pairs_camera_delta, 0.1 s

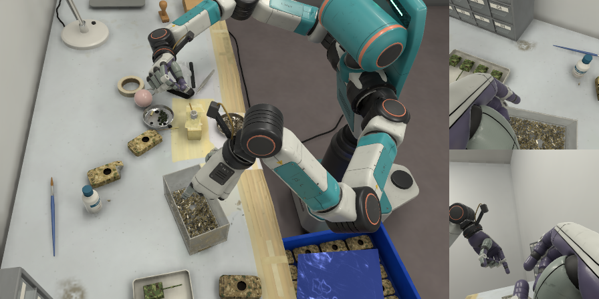R -110 -145 948, 53 83 -18, -42 7 -90, 1, tips 18 33 104, 18 63 105, 7 36 87, -9 31 78, -18 33 70. L -54 54 804, -26 4 97, 54 -82 18, 64, tips 15 9 122, 16 -103 119, 6 -36 87, -9 -31 78, -19 -32 72. Camera 1636, 8 -60 -79

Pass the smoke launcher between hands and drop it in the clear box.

R: position x=+0 y=-4 z=+2 grip=-1 thumb thumb_x=+0 thumb_y=+0 thumb_z=+0 index index_x=+1 index_y=-1 index_z=+0 middle middle_x=+0 middle_y=+0 middle_z=+0 ring ring_x=+0 ring_y=+0 ring_z=-1 little little_x=+0 little_y=+0 little_z=+0 | L: position x=-5 y=+0 z=+1 rotation rx=-0.5 ry=-0.5 rz=-0.3 grip=-2 thumb thumb_x=+0 thumb_y=-2 thumb_z=+0 index index_x=+0 index_y=+3 index_z=+1 middle middle_x=+0 middle_y=+1 middle_z=+0 ring ring_x=+0 ring_y=-1 ring_z=+0 little little_x=+1 little_y=+0 little_z=-1
